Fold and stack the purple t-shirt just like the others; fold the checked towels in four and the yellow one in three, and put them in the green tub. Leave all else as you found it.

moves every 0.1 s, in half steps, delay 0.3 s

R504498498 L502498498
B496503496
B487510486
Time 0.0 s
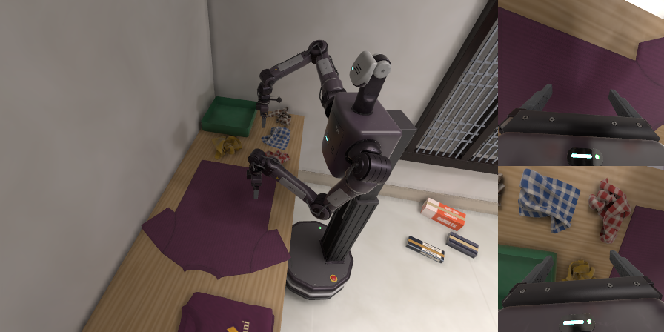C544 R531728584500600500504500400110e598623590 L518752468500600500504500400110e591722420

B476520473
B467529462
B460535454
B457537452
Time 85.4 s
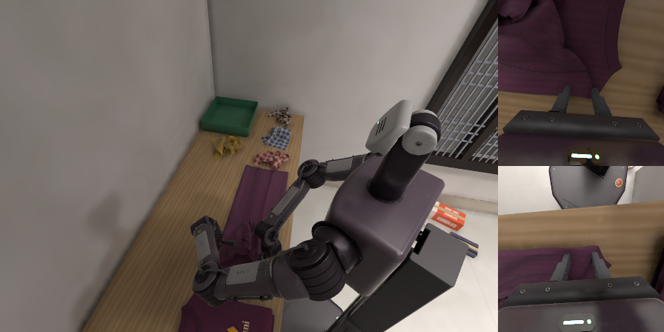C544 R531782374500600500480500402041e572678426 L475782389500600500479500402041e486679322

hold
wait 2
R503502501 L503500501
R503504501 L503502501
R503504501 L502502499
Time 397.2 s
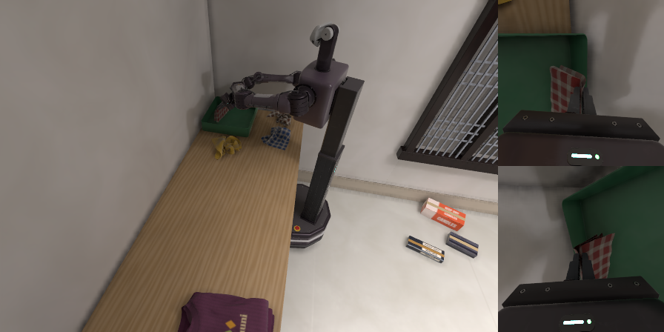C544 R469748685427566516562574475004e598702672 L456747651431567528438426525005e503674557

hold
hold
hold
hold
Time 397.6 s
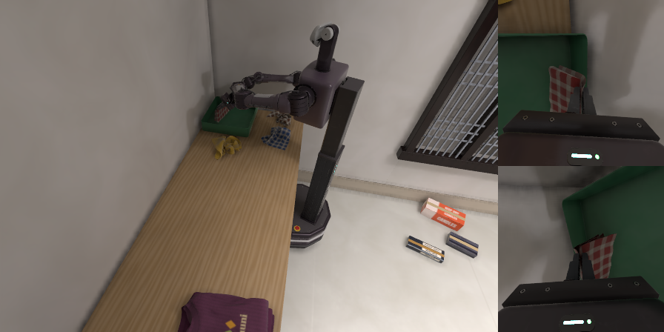C544 R469748685427566516562574475004e598702672 L456747651431567528438426525005e503674557

hold
hold
hold
hold
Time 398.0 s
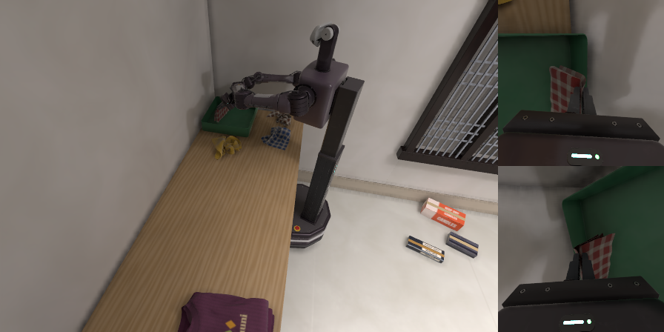C544 R469748685427566516562574475004e598702672 L456747651431567528438426525005e503674557

hold
hold
hold
hold
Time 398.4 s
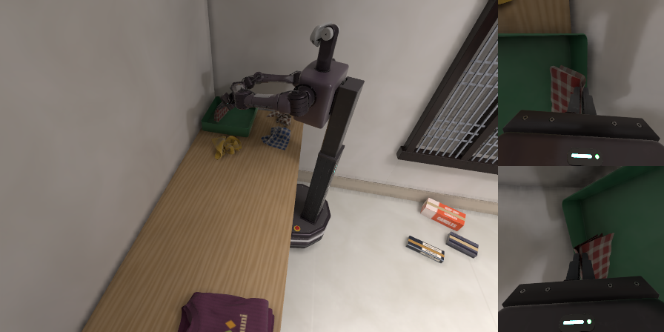C544 R469748685427566516562574475004e598702672 L456747651431567528438426525005e503674557

hold
hold
hold
R496496498500498500500 L497500494501498501500
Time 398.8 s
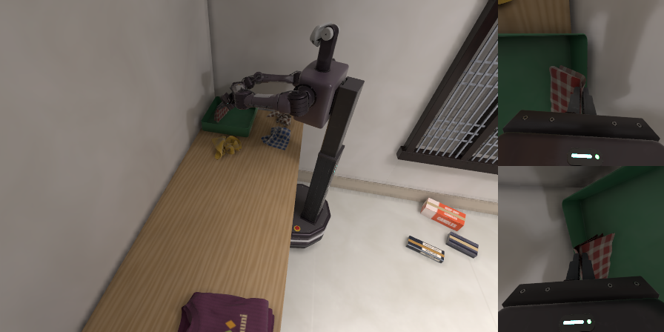C544 R469748685427566516562574475004e598702672 L456747651431567528438426525005e503674557

R489494497501496501500 L492502491501494501500
R476496495501494501500 L483504488500492503500
R465502492501492504500 L476502487501492504500
R458502491503490506500 L469504485501490504500
R458506491503490506500 L466506485501488504500
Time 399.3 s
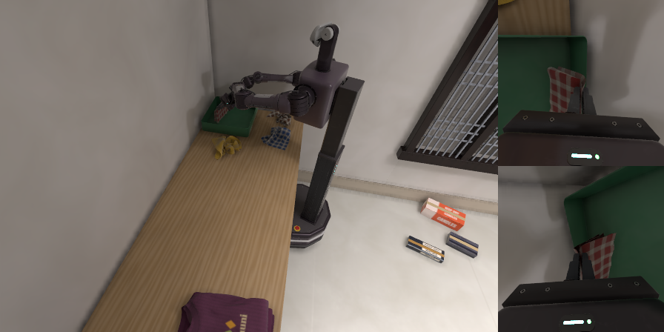C544 R466748685426566514562575477004e595700671 L454748650429566526438425522005e503675557

R458506493501490504500 L471506489503490506500
R461508494501490504500 L472506491503492506500
R463510494503492506500 L472510491501492504500
R466514496503494506500 L473514492501492504500
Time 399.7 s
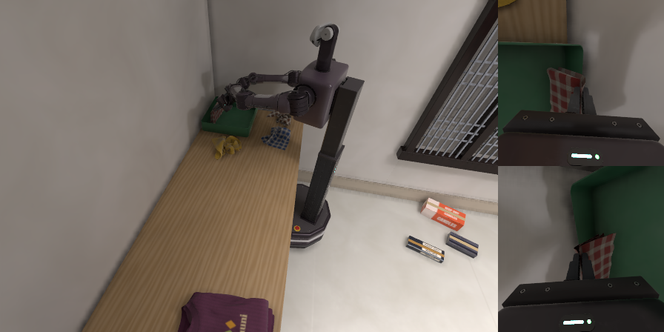C544 R456749683423563509561577483004e586698666 L446750647425563521439423517005e505677559

R475516497501496504500 L482516495501494504500
R487516495500496503500 L490516496
R509514495500498500500 L507516493
R526514492500500497500 L524516491500500497500
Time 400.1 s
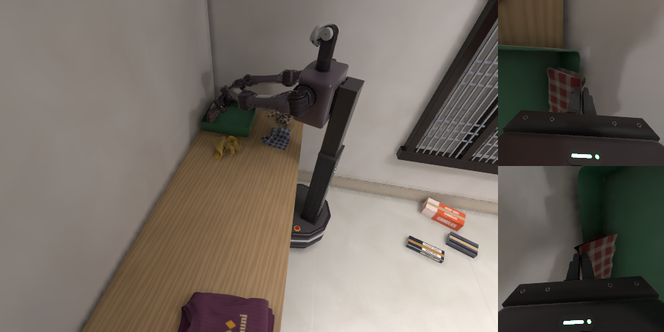C544 R448753683420560505559579487004e575694660 L440753647422561517441421513005e508679563

R538516491500500494500 L536516491500500494500
R543516490499500493500 L540516489499500493500
R541518488499500493500 L538520488499500493500
R537520489499500493500 L536522488499500493500
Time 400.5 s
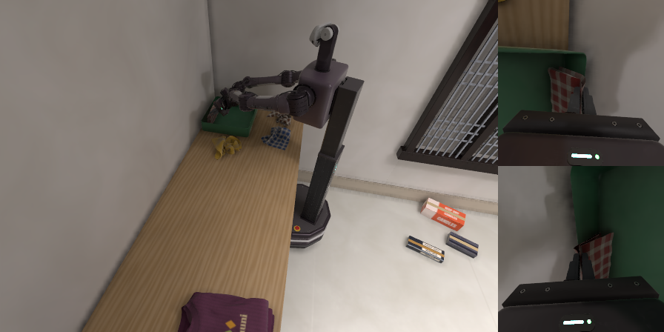C544 R451757682422562504561578487004e578696661 L444757645424562517439422513005e508681561

R537522489499500493500 L534522489499498493500e508508509
R537522489499500493500 L534522489499498493500
R534522492499500493500 L534522492499500493500
R533522491497500494500 L533522491497500494500
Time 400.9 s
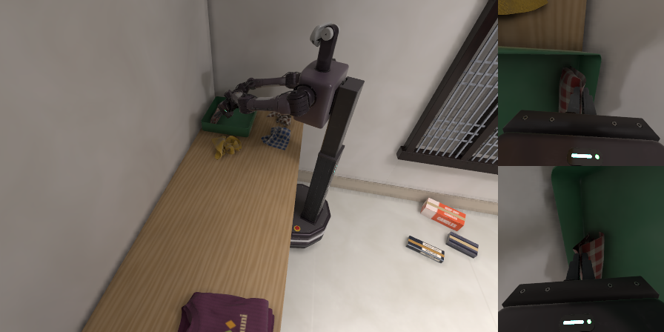C544 R459762680425566504565574486004e586700664 L452762644427567516435425513005e508683560

R531524492499500496500 L530524491497500494500
R530524491500500494500 L530524491500500494500
R528524492500500494500 L528524492500500494500
R527524491500500494500 L527526491499500496500
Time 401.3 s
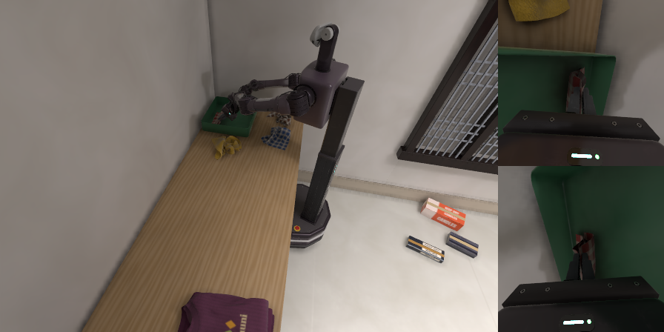C544 R466768679428570503568571485004e591703666 L459768642430570515431429515005e509686560

R526524492 L526524492499500496500
R524524493502500496500 L523524492499500496500
R523522495 L521522493500500497500
R517518495500502497500 L519518493500500497500
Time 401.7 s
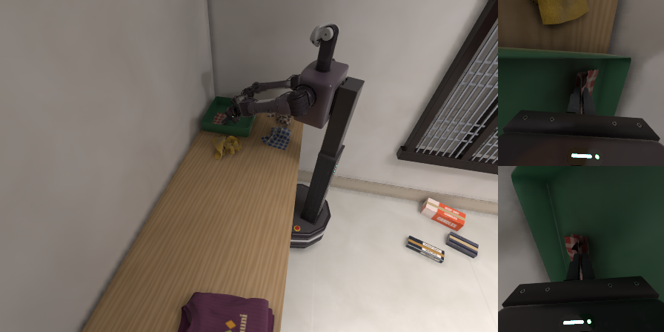C544 R472774677431572503571569485004e594705666 L464774641433573514429431515005e510689559

R511514495 L511512495
R507506496 L507508496
hold
hold
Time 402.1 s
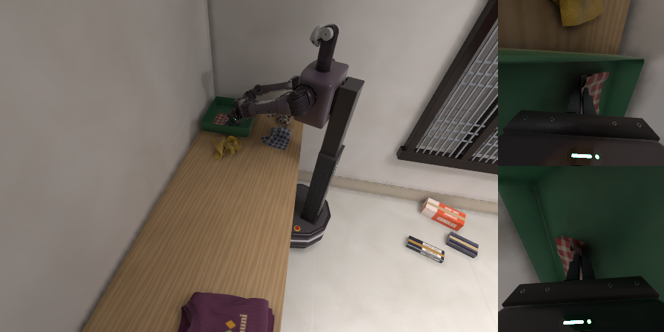C544 R476778677433574504572567484004e597707666 L468778640434574514427433515005e511691559

hold
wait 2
R500496497 L500496494
hold
hold
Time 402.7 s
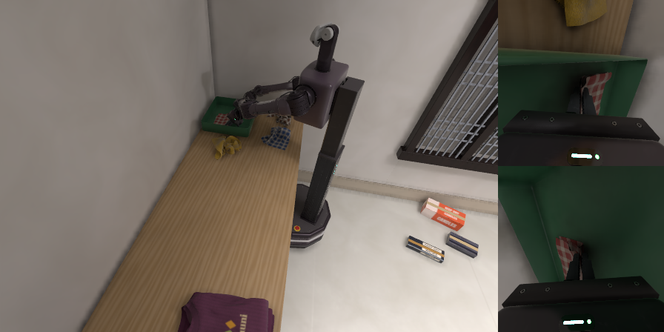C544 R476779677432574504572567484004e597707666 L468779640434574514427433516005e511691559

hold
R503496497501500499510 L502498496500500500510
R503496497501500499518 L502496496500500500518
R503494497500500500500 L502494496
L503494497
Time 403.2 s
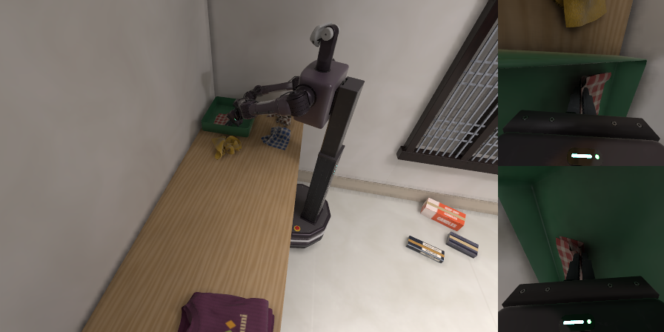C544 R476779677433574504573567484004e597707666 L468779640434574514427433515005e511691559

R503496497 Le504514493
Le506530480
Le509538475
Le512538475
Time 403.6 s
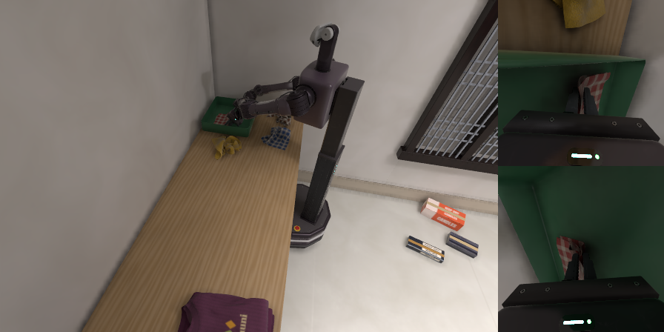C544 R476778676433574504573567485022e597707666 L468778640434574514427433516022e511692558

Le515536478
Le517534481
Le519532485
R501498499500500500503 L501498499501500501503e519530488
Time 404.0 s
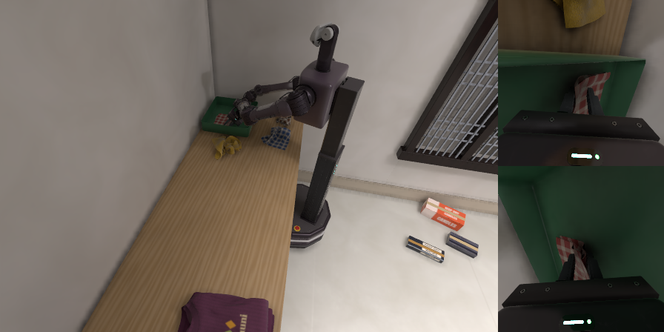C544 R476778676433574504573567485022e597707666 L469778640435575514427433516023e513701551

R503496497 L503496497e513520493
R506492497 L506494497
R509494497 L507494496
R511496497500500500503 L510496496
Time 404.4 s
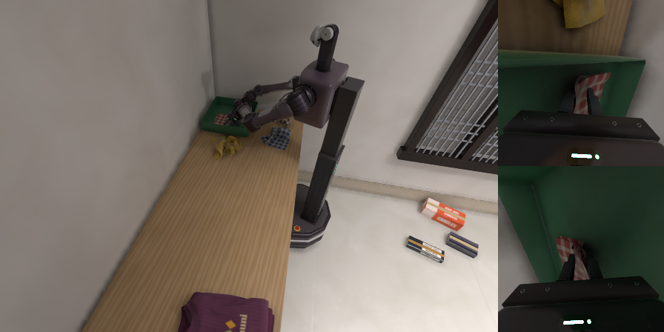C544 R476778676433574504573567484022e597707667 L469778640435574514427433515023e516707547

R518494499 L513494496
R524488499 L516490493
R526482498 L519482493
R524478496 L521476493
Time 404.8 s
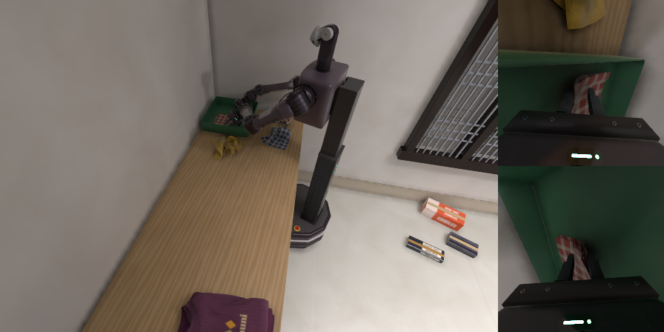C544 R478777676433574504573567484025e600707668 L470777639434574514427433515026e516707546

R518474496 L521472493
R513468496 L519470493
R504460493500500503500 L513462490500500503500
R497454491503502506500 L509454486501500504500
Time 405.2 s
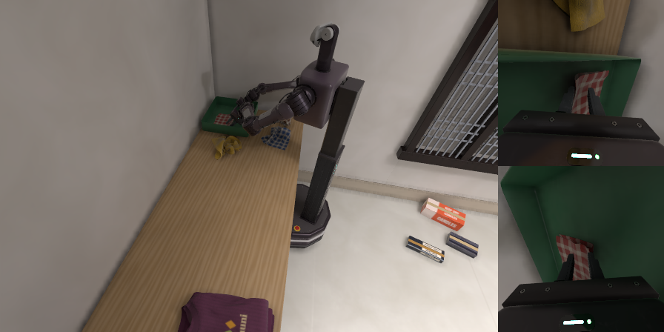C544 R483773676433574504573567484025e606707671 L474773639434574514428433515026e515708543

R489444486504504507500 L503444475501500507500
R483434477503504509500 L501436463501500507500
R479428473503504509500 L497430456503500509500
R478428471504504507500 L495430452503500509500
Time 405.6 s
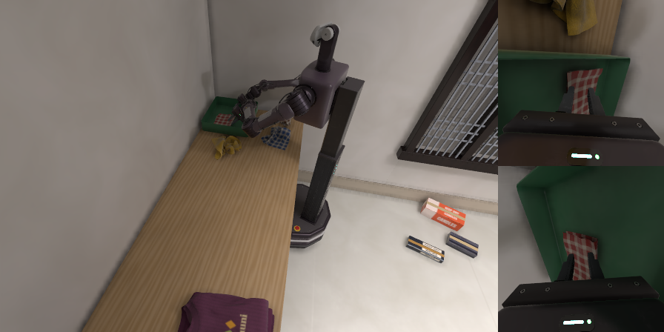C544 R484764675431572505571569484025e609706673 L477764636433572515429431515026e514708538

R477434470503504506500 L500436450501500507500
R478440471504502504500 L501440449500498506500
R478444474504502504500 L504444446
R478444474504502502500 L505448442500500503500
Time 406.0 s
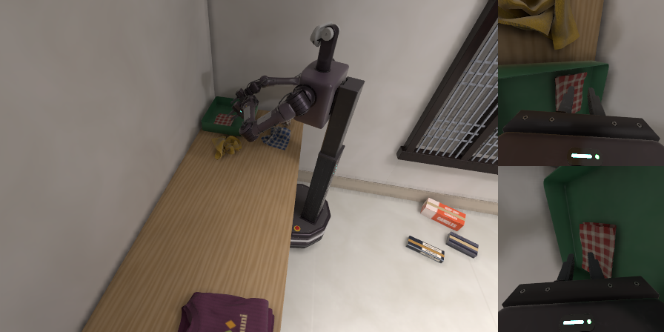C544 R479749670427568509566573484025e606705673 L476749627428568516433427514026e511708527

R479448473504502502500 L506450436501500504500
R478450471504502502500 L506450434
R478456471504502502500 L506456436500500503500
R481462477504502502500 L505464442
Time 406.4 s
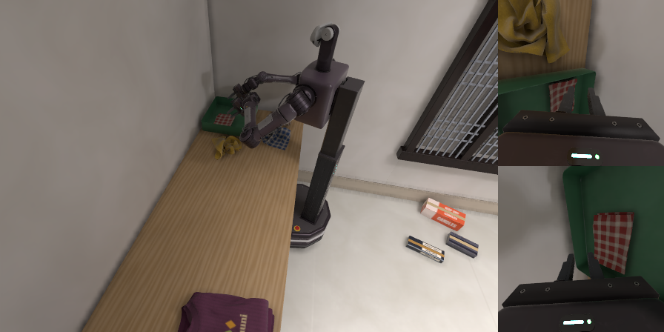C544 R474737664426566512564575485025e600703672 L477737615427566516436425514026e514710515

R486474483 L505474456
R492484489501500501500 L505484473
R497492497 L505492487500498503500
hold
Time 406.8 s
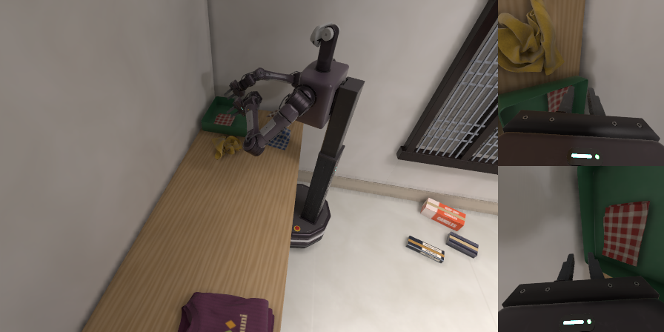C544 R469728658425565515563576486025e594701670 L478728601426565516437424513026e519714505

hold
hold
L501498499
hold
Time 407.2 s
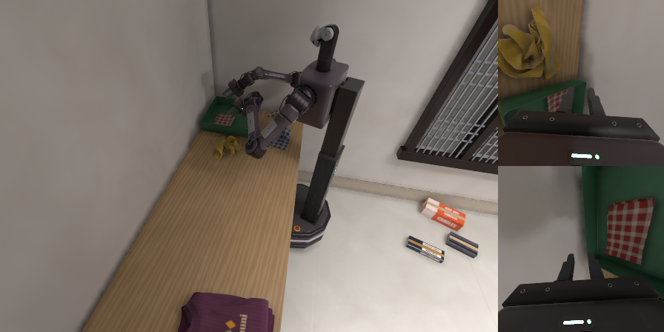C544 R468727658425564516563577487025e593701669 L478727599425564516437423513026e519713504

hold
hold
R504500502
hold
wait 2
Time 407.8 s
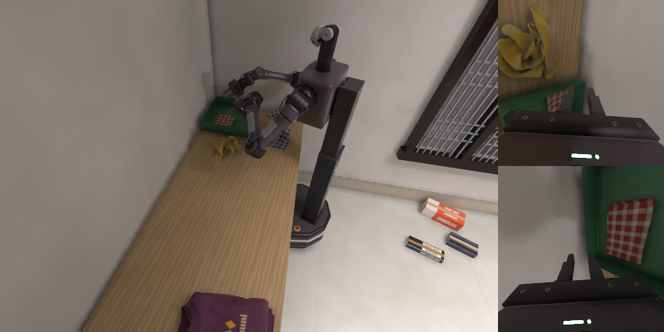C544 R468727658425564516563577487025e594701669 L478727599425564516437423513026e519713504

B497504503
B491510508
B484518514
B477525520
R502494487 B470532526
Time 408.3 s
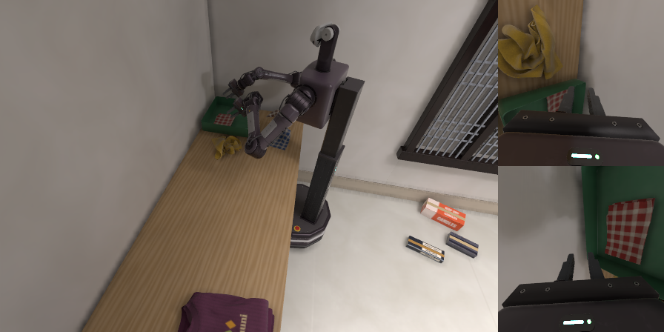C544 R468727657425564515563577487025e593701667 L478727597425564515437423513026e520713500

B465538530
B461542534
B458545536
B456547538
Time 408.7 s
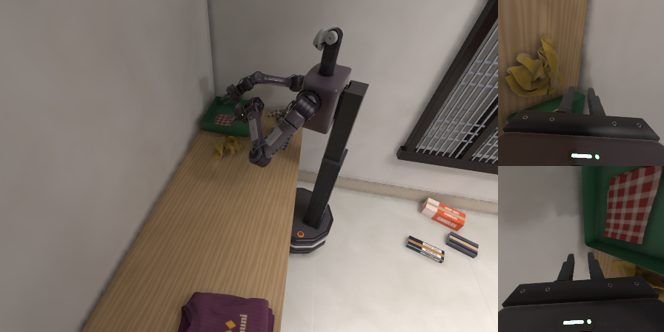C544 R465727630424564510564577491025e589701647 L480727572424564510437423508026e529713475

B455547539
B456546538
B458544536
B461541533
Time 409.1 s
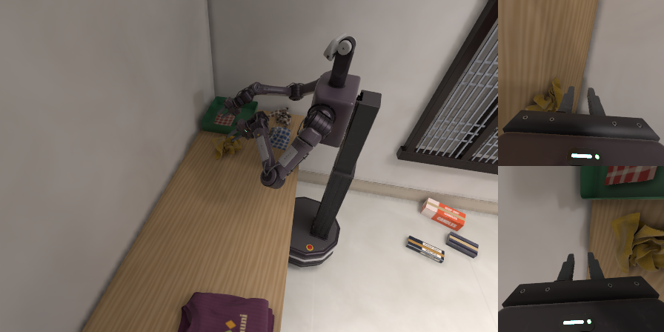C544 R464727585423564501564577499025e585701616 L485727529423564501436423501026e545713438

B465537530
B471532526
B477525521
B484518515
